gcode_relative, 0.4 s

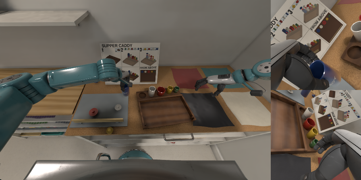R 455 -398 944, 0 0 -100, 57 82 0, 68, tips 15 5 124, 21 88 125, 4 88 125. L 497 61 945, -1 0 -100, -97 25 1, 43, tips 15 -15 124, 22 -74 125, 4 -73 125. Base. Head 0 52. Camera 143 0 1357, 62 0 -79, 0 -100 0

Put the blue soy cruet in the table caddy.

T1 G91 G1 X0.0 Y0.0 Z0.0 A0.0 B0.0 C0.0 S68.8
T2 G91 G1 X8.3 Y-75.8 Z-1.9 A0.0 B0.0 C0.0 S28.4
